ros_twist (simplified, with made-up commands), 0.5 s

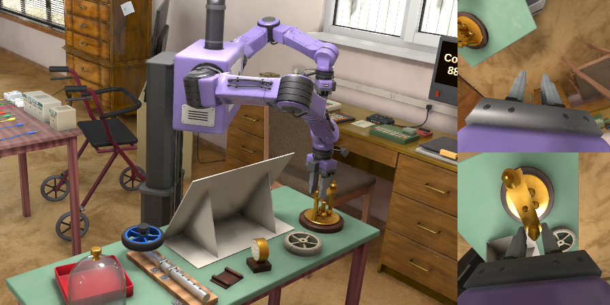R 445 -70 134, 1 -2 -100, 72 -69 2, 32. L 421 279 320, 1 1 -100, -23 97 1, 32. Base. Camera 408 -1773 884, -15 92 -35, 98 18 6

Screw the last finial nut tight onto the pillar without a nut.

right_twist: {linear: {x: 0.000, y: -0.001, z: 0.000}, angular: {x: 0.01, y: 0.03, z: 1.97}}
right_gripper: {position: 0.032}
left_twist: {linear: {x: 0.000, y: 0.000, z: 0.000}, angular: {x: 0.00, y: 0.00, z: 0.00}}
left_gripper: {position: 0.032}
cmd_vel: {linear: {x: 0.000, y: 0.000}, angular: {z: 0.000}}
